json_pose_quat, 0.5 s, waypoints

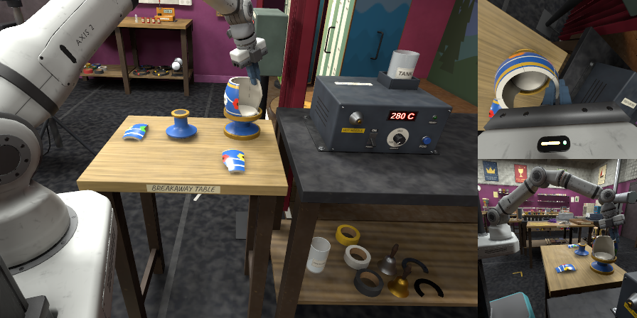R 565 -565 181, 11 -33 -94, 32 -88 35, 7. Camera -360 -228 465, 82 -26 -52, -28 -96 4
{"arm": {"position": [0.565, -0.565, 0.181], "rotation": [0.176, 0.970, 0.167, 0.024], "gripper": 0.007}}

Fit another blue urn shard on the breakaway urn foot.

{"arm": {"position": [0.566, -0.565, 0.180], "rotation": [0.175, 0.968, 0.178, 0.026], "gripper": 0.022}}
